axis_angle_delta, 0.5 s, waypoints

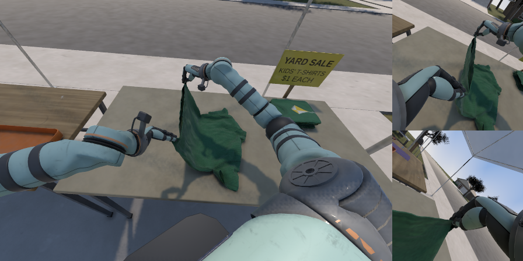R 643 -328 221, 46 15 -88, 84 27 48, 0, tips 12 41 103, 19 41 105, 3 39 105. L 375 -141 221, -27 -82 -51, -90 4 43, 0, tips 11 -35 105, 18 -39 104, 3 -42 107. Base. Head -32 45. Camera 118 -44 583, 53 -37 -77, -52 -85 6

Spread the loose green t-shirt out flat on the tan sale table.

right position: 2.1 3.2 -4.1; rotation: -0.44 0.87 0.23 2.4; thumb: 0.7 3.2 -2.2; index: -0.6 -2.7 -1.7; middle: 0.1 -1.3 -0.8
left position: 2.1 3.2 -4.1; rotation: 0.39 0.54 0.75 8.4; thumb: 0.7 -3.7 -2.3; index: -0.4 2.3 -1.5; middle: 0.2 1.7 -1.0
base: 0.0 0.0 0.0
head: 0.1 0.0
